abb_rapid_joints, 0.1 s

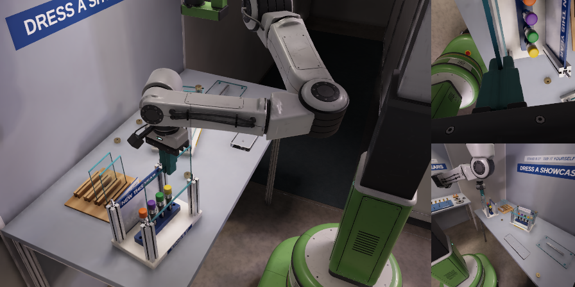R joints -133 77 94 114 -76 -92 116, 434 366 279, 1 0 -100, 99 -14 1, 3. Torso joints 568. Base. Camera 37 965 906, 32 -72 -61, -91 -42 1
MoveAbsJ [-133.1,76.7,93.9,114.5,-76.3,-91.6,116.3], vmax, fine, tool0;
g_MoveTo 3.3;
Set_torso [568.0];
Set_base [0.0,0.0,0.0];

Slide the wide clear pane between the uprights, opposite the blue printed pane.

MoveAbsJ [-133.1,76.3,94.4,114.3,-75.8,-91.3,116.5], vmax, fine, tool0;
g_MoveTo 0.3;
Set_base [0.1,0.0,0.0];
